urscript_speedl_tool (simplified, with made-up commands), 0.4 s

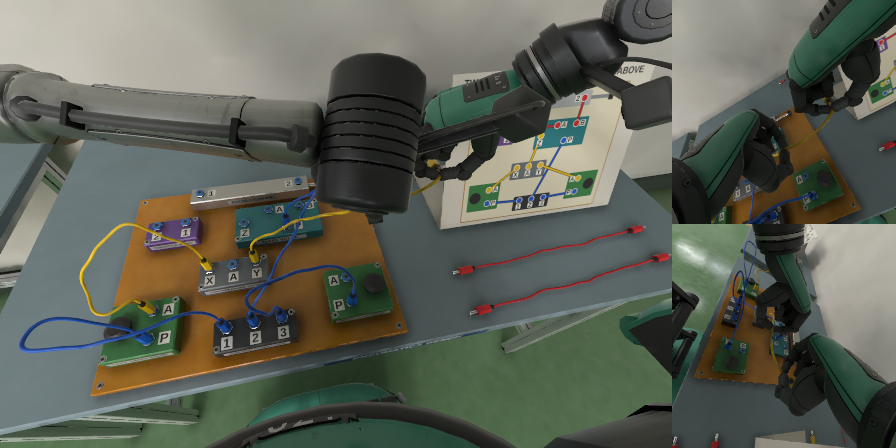R 135 269 270, 0 100 0, -98 0 19, 0, tips 18 38 107, 20 52 108, 7 44 66, -10 42 59, -21 40 54. L 48 285 234, 18 98 4, 19 0 -98, 0, tips 18 -38 106, 20 -52 108, 7 -43 68, -10 -40 61, -21 -40 54. Base. Head -11 49. Camera 1316, 2 81 58, 100 -2 0

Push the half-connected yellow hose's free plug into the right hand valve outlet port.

right: speedl(in_tool([0.002, 0.005, 0.038, 0.00, 0.00, 0.00]), a=5)
right: rq_move(255)
right: set_thumb([0.000, 0.000, 0.000])
right: set_index([0.000, 0.000, 0.000])
right: set_middle([0.000, 0.000, 0.000])
right: set_ring([0.000, 0.000, 0.000])
right: set_little([0.000, 0.000, 0.000])
left: speedl(in_tool([0.000, 0.000, 0.000, 0.00, 0.00, 0.00]), a=5)
left: rq_move(255)
left: set_thumb([0.000, 0.000, 0.000])
left: set_index([0.000, 0.000, 0.000])
left: set_middle([0.000, 0.000, -0.007])
left: set_ring([0.000, -0.003, -0.006])
left: set_little([-0.002, -0.002, -0.006])
set_base([0.000, 0.000, 0.000])
set_head([0.00, 0.00])
